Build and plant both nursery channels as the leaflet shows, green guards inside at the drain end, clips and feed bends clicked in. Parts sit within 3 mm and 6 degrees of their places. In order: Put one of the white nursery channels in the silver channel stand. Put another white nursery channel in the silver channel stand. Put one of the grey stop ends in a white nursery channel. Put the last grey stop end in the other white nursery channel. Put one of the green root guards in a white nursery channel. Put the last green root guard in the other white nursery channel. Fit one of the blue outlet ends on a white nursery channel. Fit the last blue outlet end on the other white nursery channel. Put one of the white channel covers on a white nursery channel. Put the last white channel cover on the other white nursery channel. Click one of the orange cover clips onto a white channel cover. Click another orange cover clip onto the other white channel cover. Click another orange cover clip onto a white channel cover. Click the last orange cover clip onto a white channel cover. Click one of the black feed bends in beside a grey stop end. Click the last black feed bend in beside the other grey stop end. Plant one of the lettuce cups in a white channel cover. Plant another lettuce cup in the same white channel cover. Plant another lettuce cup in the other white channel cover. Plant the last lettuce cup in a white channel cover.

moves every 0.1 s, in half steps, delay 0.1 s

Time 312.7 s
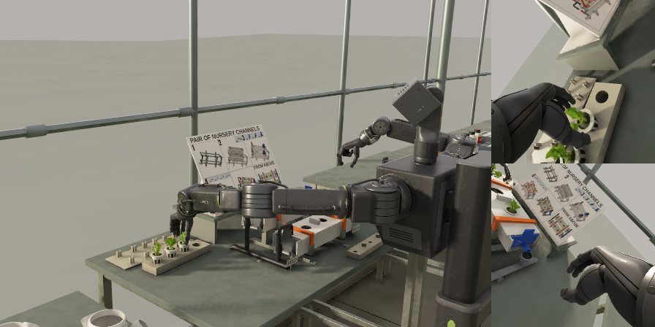C514 R601624753487599505408486536027t512519604i520559606m506560606r492534556l482533550e695598713 L450667651491600502537506407057t513495605i518426605m503425605r490425602l478427592e511607575

L502528498
hold
hold
hold
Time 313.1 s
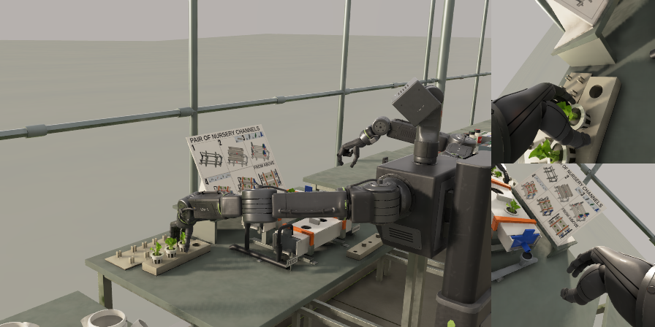C514 R601624753487599505408486536027t512519604i520559606m506560606r492534556l482533550e695598713 L450672651491600503537506407057t513495605i518426605m503425605r490425602l478427592e511611576

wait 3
L504498499
hold
L504498499
hold
hold
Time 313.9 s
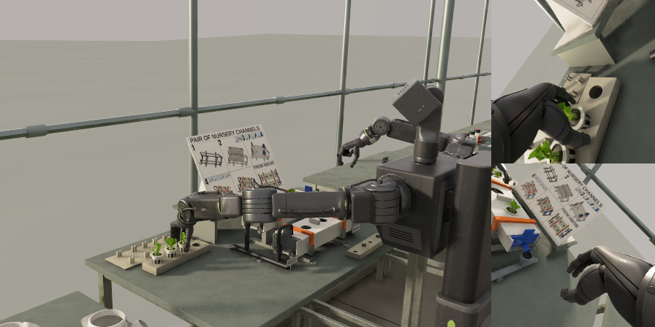C514 R601624753487599505408486536027t512519604i520559606m506560606r492534556l482533550e695598713 L451672652491600503537506407057t513495605i518426605m503425605r490425602l478427592e511611576

Lt500496500i500507501m500506500r500505500l499503500
Lt500490500i500513501m500511500r500511500l499509500
Lt500489500i500512500m500512500r500511500l499508499
Lt500490500i500505500m500505500l500505498
Lt500497500i500503500m500505500r500505500l500499499
